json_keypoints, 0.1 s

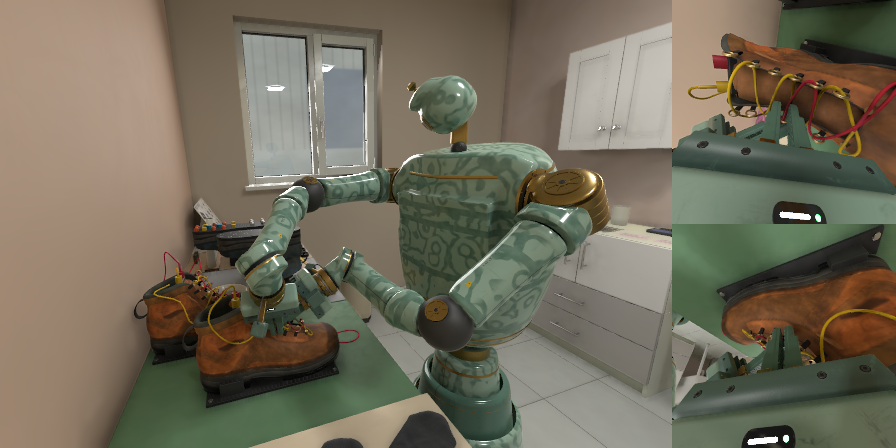R 532 -97 901, -20 -40 -89, 95 -32 -6, 4. L 517 -128 906, 86 -11 -50, -48 13 -87, 11. Base. Camera 710 511 1280, -47 -85 -22, -87 49 -3
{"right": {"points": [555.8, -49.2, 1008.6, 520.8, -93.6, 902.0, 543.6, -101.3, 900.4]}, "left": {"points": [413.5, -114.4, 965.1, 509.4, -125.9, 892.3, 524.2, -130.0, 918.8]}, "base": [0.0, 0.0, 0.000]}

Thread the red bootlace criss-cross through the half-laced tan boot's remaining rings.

{"right": {"points": [556.8, -44.0, 1011.1, 526.3, -86.9, 902.8, 545.2, -93.3, 901.9]}, "left": {"points": [415.6, -114.0, 961.1, 510.5, -124.7, 886.8, 526.1, -129.1, 914.2]}, "base": [-0.1, 0.0, 0.000]}
